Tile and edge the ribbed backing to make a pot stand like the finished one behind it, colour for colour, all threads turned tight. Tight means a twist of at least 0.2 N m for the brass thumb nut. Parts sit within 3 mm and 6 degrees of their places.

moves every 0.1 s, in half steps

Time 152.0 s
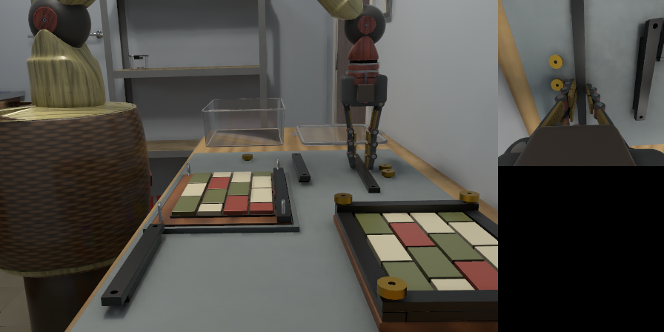C513 R561552493500600500400500508020e483412504

hold
hold
hold
hold
R494478500
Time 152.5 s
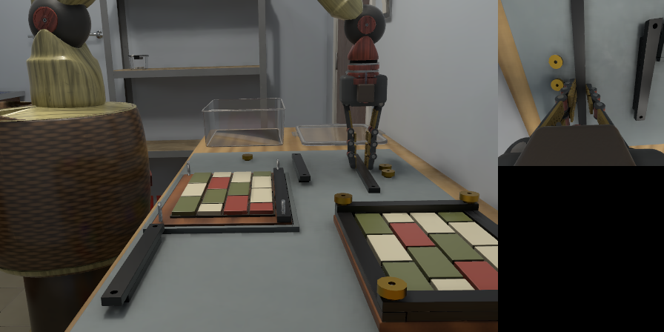C513 R561552493500600500400500508020e483412504

R487458496
R466438487
R438434478500498500500
R417442469
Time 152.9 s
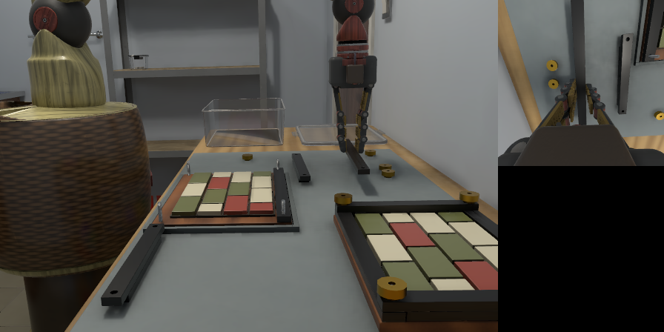C513 R553541490501600500400501508020e476403503

R404456462
R398468459
R397474458500498503500
R395480457
